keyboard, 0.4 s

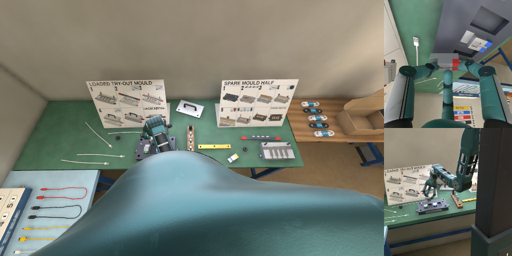R -247 771 336, -44 88 -16, -11 -23 -97, 25, tips 0 -28 151, 26 15 152, 4 -2 138. Base. Camera 860, 0 89 46, 100 0 0

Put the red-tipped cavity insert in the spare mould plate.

> d3 r11 s17 i3 e7 l2 x15
